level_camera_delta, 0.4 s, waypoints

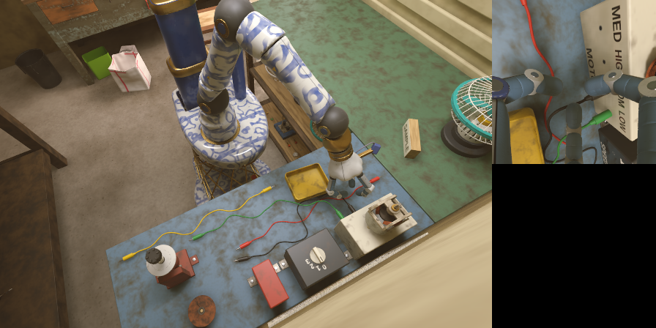R 262 714 310, 36 87 -34, -27 -25 -93, 26, tips 0 -21 133, 18 10 133, -18 10 133. Base. Camera 775, -6 86 50, 100 7 0

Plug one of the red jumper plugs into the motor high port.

R526499525508452514501t500500500i500500500m500500500 B500500500
